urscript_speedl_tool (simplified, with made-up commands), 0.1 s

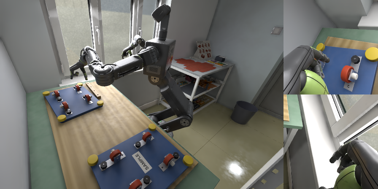R -126 390 1324, 0 100 0, -100 0 3, 35, tips 15 12 124, 15 81 125, 6 44 74, -10 40 66, -21 39 60. L -427 422 860, -1 100 -1, 100 1 2, 62, tips 15 6 124, 15 -99 125, 6 -43 74, -10 -40 66, -21 -39 59. Base. Camera 565, 4 52 85, 100 -8 0

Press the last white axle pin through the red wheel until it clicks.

right: speedl(in_tool([0.000, 0.000, 0.000, 0.00, 0.00, 0.00]), a=5)
right: rq_move(162)
right: set_thumb([0.000, 0.000, 0.000])
right: set_index([0.000, 0.000, 0.000])
right: set_middle([0.000, 0.000, 0.000])
right: set_ring([0.000, 0.000, 0.000])
right: set_little([0.000, 0.000, 0.000])
left: speedl(in_tool([0.127, 0.147, -0.049, -0.01, -0.04, 0.68]), a=5)
left: rq_move(90)
left: set_thumb([0.000, 0.000, 0.000])
left: set_index([0.000, 0.000, 0.000])
left: set_middle([0.000, 0.000, 0.000])
left: set_ring([0.000, 0.000, 0.000])
left: set_little([0.000, 0.000, 0.000])
set_base([0.000, 0.000, 0.00])
